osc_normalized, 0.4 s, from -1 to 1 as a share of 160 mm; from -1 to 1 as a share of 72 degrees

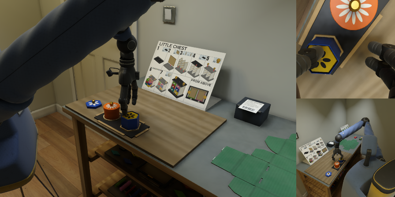R 550 -12 91, 0 0 -100, 53 85 0, 75, tips 0 -50 177, 15 48 178, -15 48 178. Base. Camera 300 -876 545, 33 84 -42, 93 -36 2

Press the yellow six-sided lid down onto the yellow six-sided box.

[0.009, -0.002, 0.024, 0.000, 0.000, 0.000, 0.02, 0.000, 0.000, 0.000, 0.000, 0.000, 0.000, 0.000, 0.000, 0.000, 0.000, 0.000, 0.000]
